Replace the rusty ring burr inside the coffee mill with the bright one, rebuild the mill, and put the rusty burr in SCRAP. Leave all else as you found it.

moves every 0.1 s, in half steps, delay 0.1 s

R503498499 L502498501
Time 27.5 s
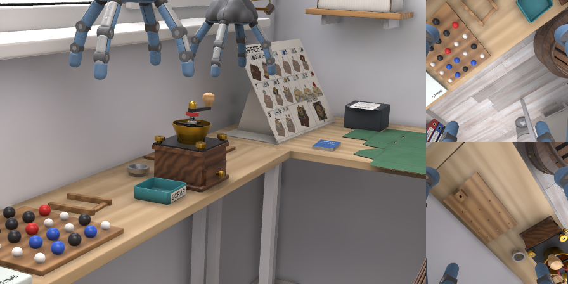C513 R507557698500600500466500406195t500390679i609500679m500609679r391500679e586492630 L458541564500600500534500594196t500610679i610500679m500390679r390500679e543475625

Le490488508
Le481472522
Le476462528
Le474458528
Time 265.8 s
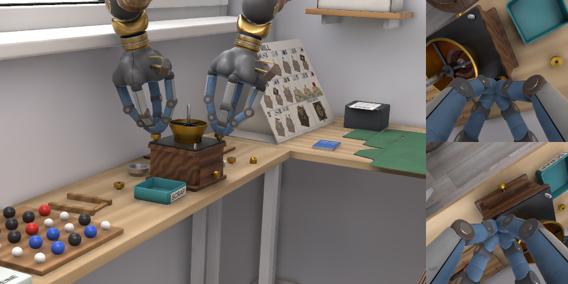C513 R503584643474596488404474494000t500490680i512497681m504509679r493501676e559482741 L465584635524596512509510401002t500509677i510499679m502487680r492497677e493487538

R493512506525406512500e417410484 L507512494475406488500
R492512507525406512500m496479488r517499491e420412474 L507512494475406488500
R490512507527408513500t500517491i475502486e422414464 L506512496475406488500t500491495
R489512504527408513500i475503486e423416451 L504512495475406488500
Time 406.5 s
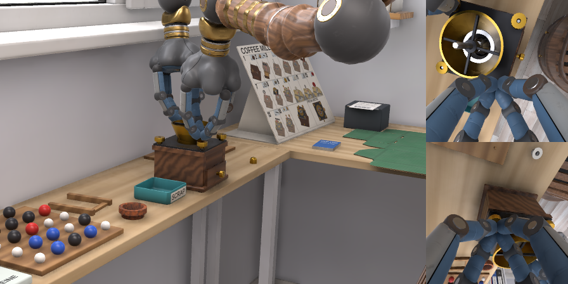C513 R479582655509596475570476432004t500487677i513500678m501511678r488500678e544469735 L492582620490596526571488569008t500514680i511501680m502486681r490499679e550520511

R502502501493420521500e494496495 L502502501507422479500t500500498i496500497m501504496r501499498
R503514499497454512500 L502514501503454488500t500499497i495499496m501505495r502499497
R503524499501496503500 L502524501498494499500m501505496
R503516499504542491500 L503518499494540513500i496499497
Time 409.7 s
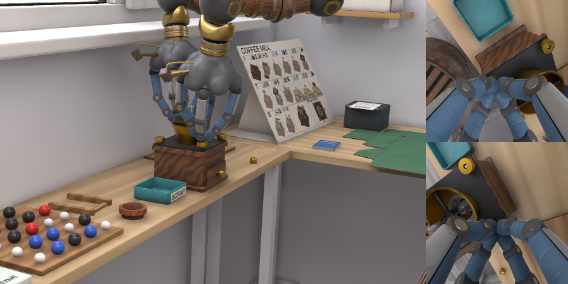C513 R479582655509597476503524597005t500488678i511500678m500512680r489499679e568510716 L492582620490596525401490501005t500512679i509501679m501488680r494500677e475440533

R504498500492408523500 L504498500511408476500
R502498501491406524500 L503498499512406475500t500491495i486499492m499516491r509500495
R501494503490404526500e483470527 L502494501510404474500t500498500i498499500m499504499r498500502
R502486505492402527500 L500488500506404472500t500496500i497499500m499506499r499499502
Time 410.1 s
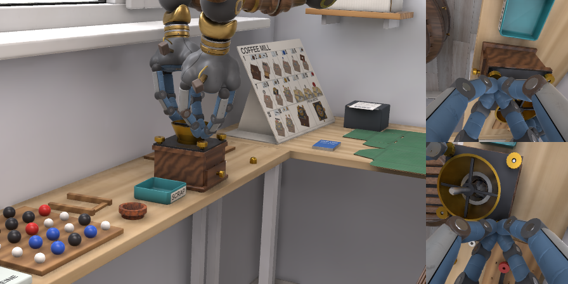C513 R479581655508597476434524571005t500487678i511500678m500512680r489499679e565504722 L492581620491596526426511433007t500513680i510500680m501487681r493499677e487459514

R502478510495400531500 L502480496505402469500t500495499m500506498r500500501
R504472511496398533500t500502499e494468541 L501474494504400467500t500497498i496499498m500506497r500500499e555562457
R507468510497398534500e492460545 L501470494501400465500t500494496i491499495m500511494r505500497
R505468509498398532500e492460541 L501470494499398464500
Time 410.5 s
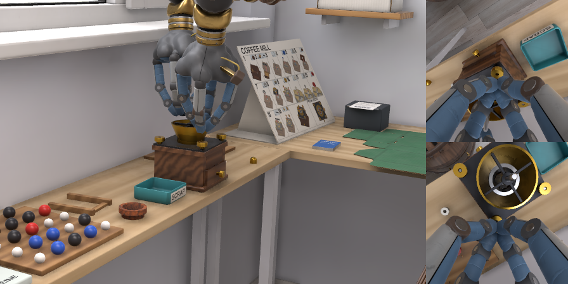C513 R479575657502597477400502501005t500487678i511500678m499512680r489499679e564497731 L492575618497597524498523403007t500513680i510500680m501486682r492499678e499474503

R503476508499400530500e489460534 L502476496499400469500
R504484506501404527500e487460529 L502484496499404473500m500510495r504500498
R505490504501436516500 L501492498497436483500i492500496
R504496502499476506500 L502496501498476495500
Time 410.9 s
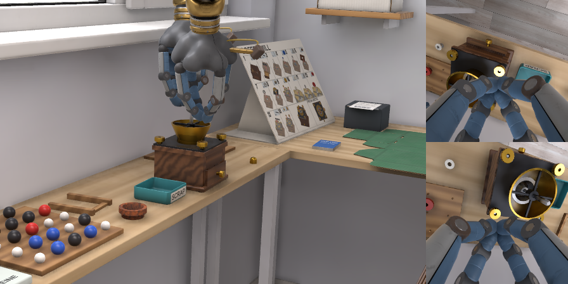C513 R479571658498597478423484438005t500487678i511500678m499512680r489499679e562489738 L492571617502597522564516425007t500513680i510500680m501487682r492499678e511487501

Lr504501498
R502498501500500500500 L502500501m501509495
R502498501 Lt500495497
Li493499496
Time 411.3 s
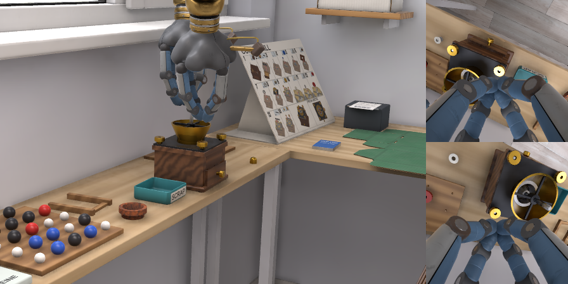C513 R479572658498597477423484438005t500487678i511500678m499512680r489499679e562489738 L491571617502597522564516425007t500513680i510500680m501487681r492500678e511487501

R503502499501486503500 L504500502501486498500r503500498
R501506498500450509500 L504506502500450491500
R501512498500420515500 L503512503500420485500
R502518496500410515500t500501498e470472497 L504520506502412486500i493500496
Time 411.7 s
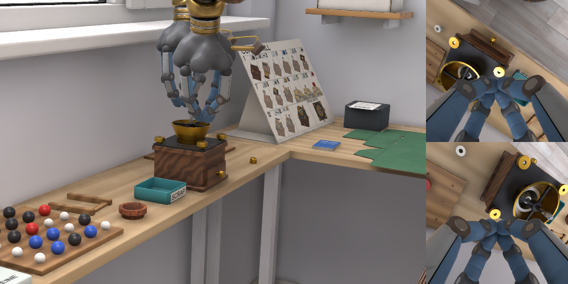C513 R479573658500597477451480415005t500487678i511500678m499512680r489499679e560487738 L491573618500597523587511452007t500513680i510500680m501487681r492499678e519496501

R501522494498412514500e461466493 L506524507503412488500t500495497r503501498
R499524493496414514500r504501497e460466490 L506526507505414489500m501508495
R501524494494414513500t500502499e466478484 L506526507506416487500
R500522496494416513500i497501498e473488481 L506524507506416487500
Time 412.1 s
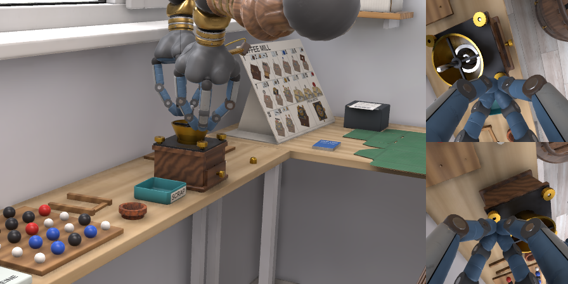C513 R479580656507597476525475406006t500487678i511500678m499512680r489499679e552480736 L492580619494597525597500525007t500513680i510501680m501487681r492500678e538512506

R500518496492416516500e479492484 L504518506507414485500t500495497
R502512496492414518500e484492488 L503512503508414484500
R503506499493412521500e486490491 L504506502508414482500
R502500501492412523500 L504502502507412479500
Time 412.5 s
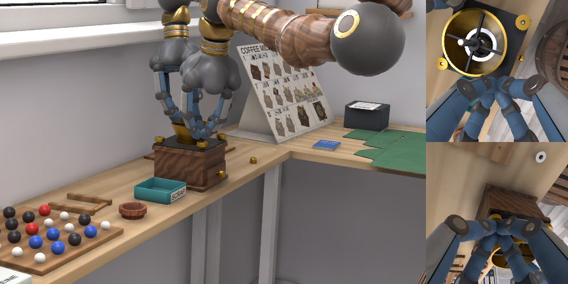C513 R479582655509597476575477438005t500487678i511500678m499512679r489499678e548478734 L492582620490596526566486574007t500514680i510501680m501487681r492500678e557524516

R502508501494432517500 L504508502506432483500r502500498e540524538
R504524500498470508500 L502524501502470492500i494500496e505504509
R503526499502514496500e514536484 L500526500498514504500t500496497
R502516496504558486500e531560481 L503520503495558515500t500495497m500505498
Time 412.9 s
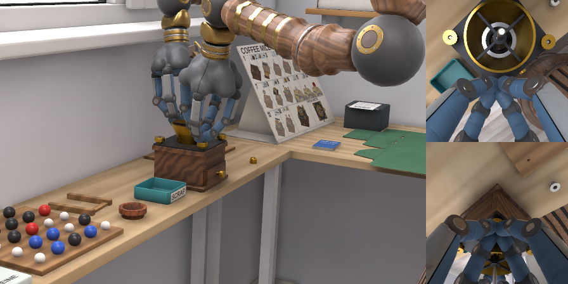C513 R479584656509597476586480453005t500487678i509500676m499512679r489499679e549480733 L492584620489596525549483585005t500515680i510503680m503491677r492501677e561526518

R502514496507584479500t500503499i498500500m501493496r506501497e528554482 L502518505492584523500r503499499
R503514497506590477500t500505498i494501498m501489494r509501495e517536486 L502516505492592523500i493498496m499503499
R503514497506592477500t500506498i493500498m501488494r511501495 L503514503490594522500i493499496
R504514495509594476500t500506497i492500496m501486493r512501494 L501514503491594524500t500495497m497502499r501500499
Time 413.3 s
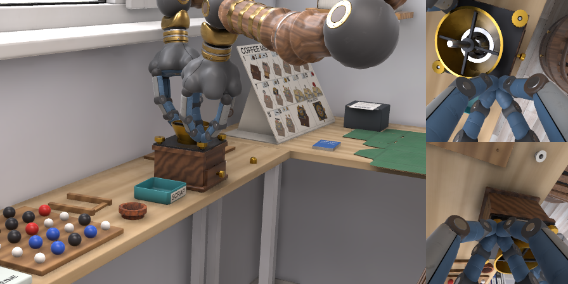C513 R478585656509597476541474413004t500488677i509501676m499512680r489500679e554487731 L492584620489596525590499543005t500515680i511503680m504491677r493501677e544516508

R506514496509594476500t500507497i490500495m501485492r513500493 L501514503491596524500
R507514494507596475500t500508496i489499494m501483491r515500492e513526486 L501512503491596524500t500493497i492498496m498503499r502499500e399426480
R507512494507596475500t500509496i488500494m501482490r516500492e513524486 L499512502491596524500t500491497i489498495m498507498r505499499
R507512494507594475500t500510495i486500493m501481489r516500491e514528484 L499512502491596524500t500490496m498508497
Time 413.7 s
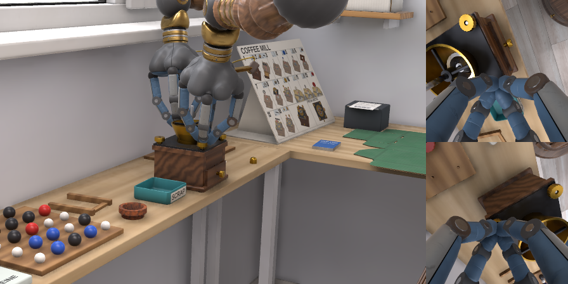C513 R478584656509597476460481410003t500488678i509500677m499511680r490500679e556492729 L493585620490596526591520464006t500515680i511503680m503490678r494502676e523500502

R509514495507596475500e515530483 L497512501491596524500r505499499
R510514493507596475500i485500491m501480488r517500490e515530478 L497512501490598526500i488498494m498510496
R508514493507594475500t500511493i484499490m501479487r518500489e514530475 L495512502490598526500t500490496r505499499
R509514491507596475500e514530475 L494512504490596526500
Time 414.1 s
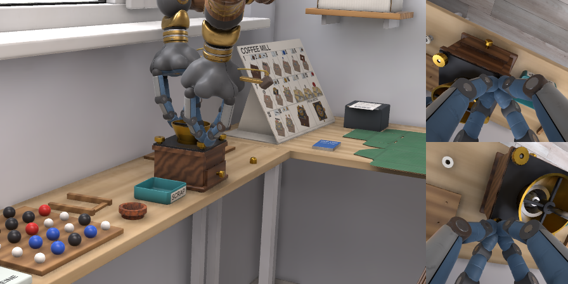C513 R478585656508597476413495452003t500488678i508500678m500511680r491500678e560497726 L493585620490596525547527416006t500514680i510502680m502489680r495501676e503480505

R509514491507596475500e514530475 L494512504491596524500m498512494
R509512491505596474500e513530473 L493512506491596524500r505499498
R507514490505596474500e513530471 L494512508492596527500
R507514490505594474500e513530471 L494512508492596527500t500489495i488498494r506499498
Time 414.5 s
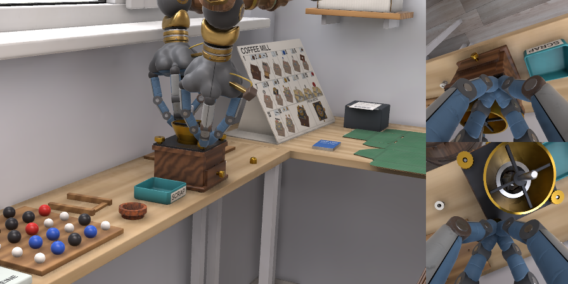C513 R478585657509597477404514523003t500488678i508500678m499510679r490499679e563503722 L493585619490596525475522406006t500514681i510502680m502488680r495501677e486460516

R507514490507594475500m501480488e513528471 L493512510493596525500m498513494
R505514489507596475500e514528469 L493512510493598525500
R505512489506596477500e514528469 L494512513493596525500t500489494i487499493m498514492r508500496
R505514489506594477500e514526469 L494512513493594525500t500488494i486499493m498516492r509500495
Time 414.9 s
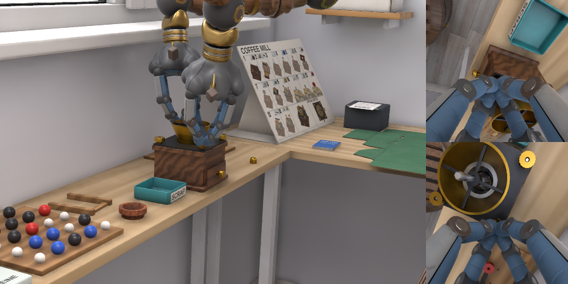C513 R478585657509597477447524581003t500488678i508500677m498510679r489499679e566508717 L493585619490596525416506446006t500513681i510501680m501488681r494500678e476442534

R505512489506592477500t500505497i494501496m501489494r511500494e512524468 L494512513493594525500t500488493i485499492m499517490r511500494e484470568
R505510489506592478500t500501499i500501500m501495497r505500497e512524468 L496510514493592525500t500487493i483499491m499518490r512500493e495498529
R502508490506586478500i500502500e512522470 L496506514494588523500t500486492i482499490m499519489r513500492e499508511
R503496493502556486500e507512481 L498494514497558516500i481499489m498520488r514500492e502508492
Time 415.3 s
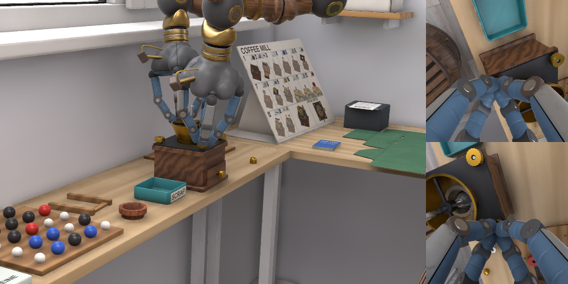C513 R478584656509597476514522597006t500487679i509500677m499512680r489499679e569513711 L492584619490596525401487511005t500513681i510501680m502488681r494500678e473436541

R505482494500518496500i499501499e502502496 L499482513501520507500t500485491i479499488m498522487r515500491e505512469
R504482495497476507500m499493496e494492508 L501482512504478495500t500484491i478500487m498523486r516501490e516538437
R503488499493444515500e490484517 L504486511509444486500i476500486m498525485
R504496502493428519500e485478522 L505494503508426482500t500484491r517501489
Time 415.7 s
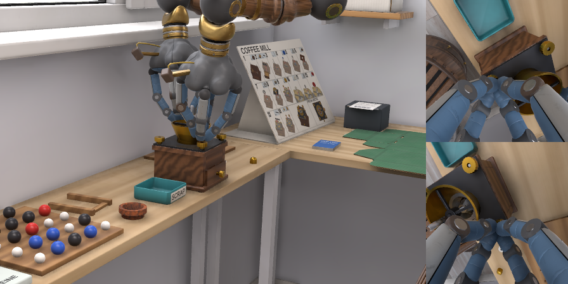C513 R478582655509597476493525597006t500487678i510501677m499513680r489499679e569512713 L492582620490596525401492490005t500512680i509501681m502488681r495500678e477443530

R504498500493416521500 L504498500510416478500
R502498501492408523500 L502500501511410476500t500486492i481499488m498521487r514500491
R503494503491404524500e485474528 L500496500510406474500t500493496i490500494m499511494r504500497
R502488505492404527500 L501490498506404472500t500494496i492500495m499509495r502499498
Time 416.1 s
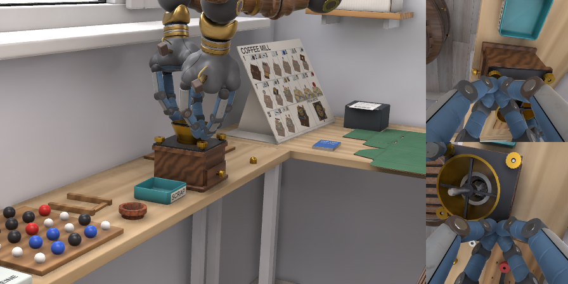C513 R479581655508597477427522565006t500487678i510501677m499513680r489499679e566507719 L492581620491596526432513428006t500513681i510501681m502487682r494500678e488461513

R503480508493402530500e491470538 L502480496505402469500t500495496i493500495
R505472509494398532500e495466544 L503472495504400467500m500509495
R504468511496398533500r504500497e495464544 L501470494503400466500t500494497
R504468511497398534500e493464543 L501470494500398467500e550560481
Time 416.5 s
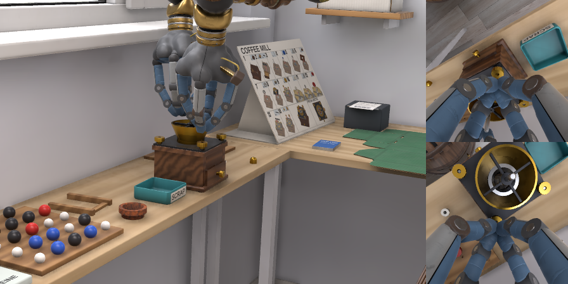C513 R479576657503597477400503503006t500487678i510501677m499513680r489499679e566500728 L492576619497597524497524403007t500514680i510501680m502487681r493500678e502477502

R505474509499398530500t500502499e490462540 L500476496497400468500t500494497i492499496
R504482506501402527500r504500498e486460531 L501484498498404471500r503500499
R503490503501432518500e487472518 L503492499498432481500m500508495
R502496501501472507500 L503498499498472495500t500495497r502500498
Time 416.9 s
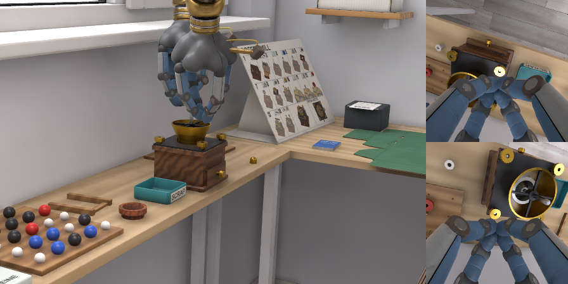C513 R479572658498597478424484438006t500487678i510501677m498512680r489499679e564493736 L492572617502597522564516425007t500514680i510501680m502487681r493500678e513489501

Lr502500498
hold
Lm501508496
hold
R504500502499488502500 L502500501501488498500i493500496
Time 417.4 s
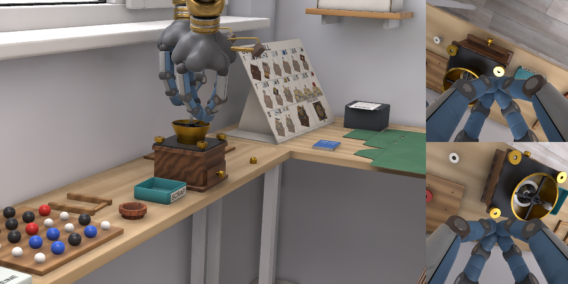C513 R479572658499597478424485437006t500487678i510501677m498512680r489499679e564493736 L492572617501597522565516425007t500514680i510501680m502487681r493500677e513490501

R503506499499454511500 L504506502500454491500
R502512496500422515500 L505512504500422485500
R500518496500412515500e467468500 L504518506502412486500r502500499
R501522494498412514500e467470496 L504524506503412488500
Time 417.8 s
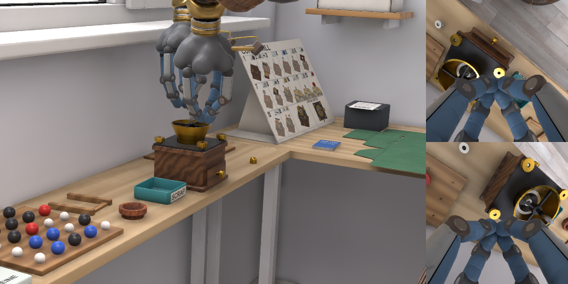C513 R479574657501597477458479412006t500487678i510501677m498512680r489499679e560488736 L492574618500597523591510459007t500514680i510501680m502487681r493500677e526502503

R501524494496414514500e463466494 L504526506505414489500
R501524494494416513500e463470489 L503524508506416487500t500496497
R500522496494416513500i498500499e471482487 L505524509506416487500
R502518496492416516500e478490485 L506520505507416485500
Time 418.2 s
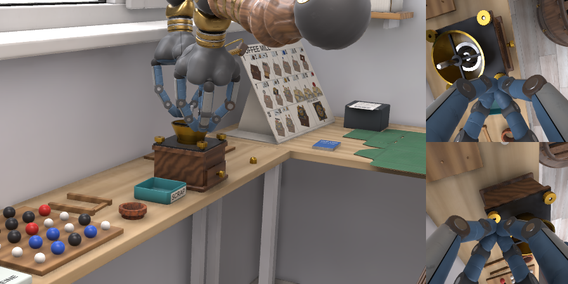C513 R479580656507597476531475408006t500487678i510501677m498512680r489499679e552482735 L492580620493597525595498532008t500514680i510501680m502487681r493500677e545517510

R502512496492414518500e483490490 L505512504508416484500
R503506499493414521500e484488492 L504506502508414482500m501507496
R503502499492414523500 L502504501507412479500
R502506501493430519500 L502508501506430483500e542524542
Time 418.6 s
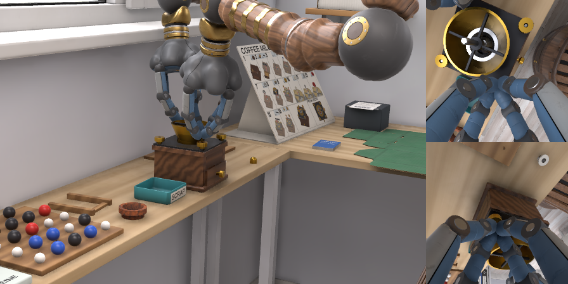C513 R479582655509596475584479450006t500487678i510500677m498512680r489499679e550480734 L492582620490596526553483583008t500514679i510501680m502487681r493500677e562527520

R504522502498464510500 L502522501502466492500r501500499e508508512
R500526500501508498500e508530482 L503526499498510504500
R502516496504554486500t500501499e526556477 L504520502494554513500
R503514497507582479500t500505497i494499497m501488493r510500494e528556478 L502518505491582520500m500503499
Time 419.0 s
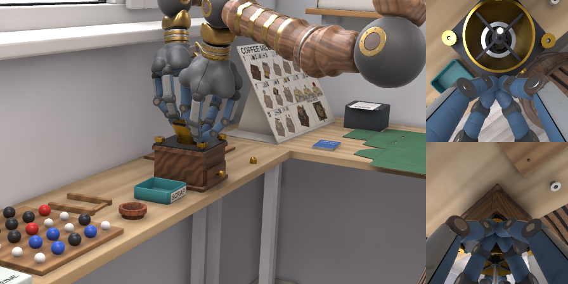C513 R479585655509597476587481455005t500488678i509501676m498513680r489499679e552485731 L492584620489596525548483586005t500515680i510503680m504491678r492501677e560525518

R503514497509592476500t500510495i487500493m501481489r516500490e519540482 L502516505491594524500i493498496
R505514498507596475500t500511494i485499492m501479488r518500489e514530484 L503514503491598524500m498502499
R506514496507596475500t500508497i489499495m501483491r514500493e514528484 L503514503492596523500t500495497
R508514497508596473500t500505498i492499496m501487493r511500495e513530482 L501512503492596523500i493498496m498501499
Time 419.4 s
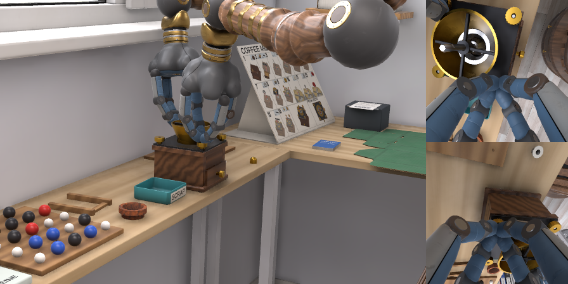C513 R478585656508597476524474406003t500489677i508502677m498512680r490500678e556491729 L492585620490596525596504526005t500515680i511504680m504491677r493501676e541514507

R509514495508596473500t500503499i495499498m501489495r508500497e513530482 L501512503491598524500t500491496i489498494m498506497r505499498
R509514495507594475500t500504498i493498497m502487493r510500495e516530481 L499512502490596526500m497507498
R509514495507594475500t500505497i492498495m502486492r511500494e516530479 L499510502491596524500i489498494m497508497r504499499
R510514493507596475500t500507496i490499494m501484491r512500493e515530478 L499510502491596524500t500491496m497509497
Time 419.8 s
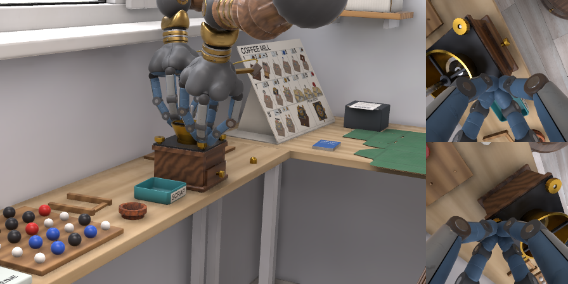C513 R478585656508597476460481410004t500489678i509501678m499513680r490500679e559496727 L493585620490596526591519464005t500514680i510503680m504489678r495501675e521498502

R510514493508596473500t500508496i489499494m501483491r513500493e513530477 L497512503490596526500t500491496r504499499
R510512493508596473500i488499493m501482490r514500492e514530475 L497512503490596526500t500490496i488498495m497510496
R510512492507594475500t500510495i487499492m501481489r515500491e514530474 L494512504490596526500m497511495r505499499
R509514491505594474500t500510494i486499491m501480488r516500490e515528472 L494512504491598524500t500491496m497510495r504499499
